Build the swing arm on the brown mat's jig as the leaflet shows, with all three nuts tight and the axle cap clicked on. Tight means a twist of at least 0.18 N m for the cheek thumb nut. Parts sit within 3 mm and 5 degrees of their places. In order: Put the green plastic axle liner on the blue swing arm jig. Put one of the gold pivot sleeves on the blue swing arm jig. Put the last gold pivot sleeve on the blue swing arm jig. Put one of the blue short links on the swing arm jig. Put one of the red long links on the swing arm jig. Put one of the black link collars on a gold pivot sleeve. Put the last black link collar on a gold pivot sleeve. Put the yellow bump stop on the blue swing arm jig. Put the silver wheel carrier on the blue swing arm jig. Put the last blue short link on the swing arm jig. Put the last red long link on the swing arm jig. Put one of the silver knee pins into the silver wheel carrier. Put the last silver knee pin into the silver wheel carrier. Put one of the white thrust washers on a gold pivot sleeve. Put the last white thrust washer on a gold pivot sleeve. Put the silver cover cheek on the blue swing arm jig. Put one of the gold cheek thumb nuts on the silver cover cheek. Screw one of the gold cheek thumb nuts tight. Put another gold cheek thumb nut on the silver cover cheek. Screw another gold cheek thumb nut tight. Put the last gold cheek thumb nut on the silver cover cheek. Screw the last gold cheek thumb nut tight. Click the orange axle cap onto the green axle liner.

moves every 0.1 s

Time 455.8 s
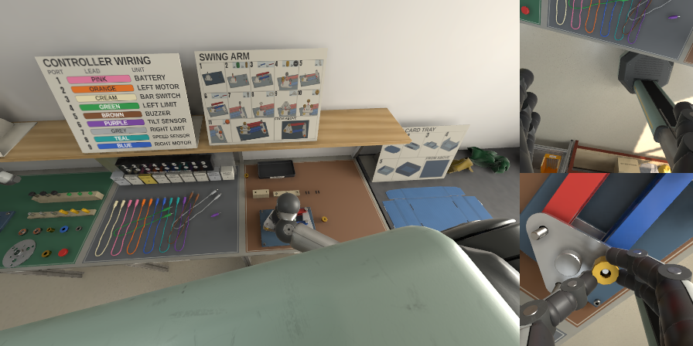C556 R523687309500600501581501442015t500483645i523509646m500516646r477577645e584631256 L379559283500600500597500523126t500576645i523426647m500426647r477426647e388482208 E487556

R502499499500496500500t500506498i500496499m500495499
R503498499500478500500t500499500i500501500m500501500
R504497498500459501500
R505498498500450501500t500500499i500500499
R505499498500448500500t500501499i500500499m500501499
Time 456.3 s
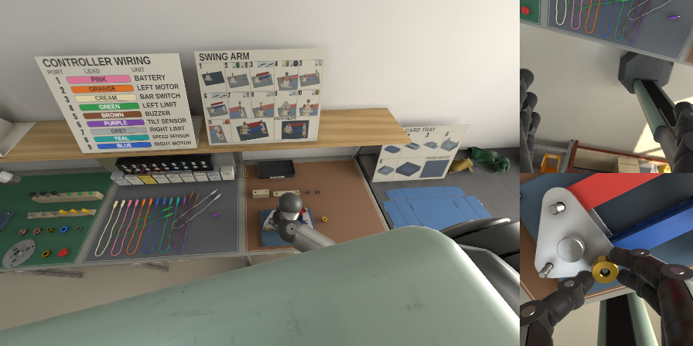C556 R524686308499600500599501490020t500479645i523512646m500517647r477577645e584632250 L379559283500600500597500523126t500576645i523426647m500426647r477426647e388482208 E487556

R504499500501449500500t500499500i500503500m500503500r500503499
R504499501501448500500t500496500i500508500m500505500r500510495
R504500501501449500500t500495499i500511500r500514493
R504500501500449501500t500496500i500507500m500502500r500514492
R503500502500449501500t500499500r500512492
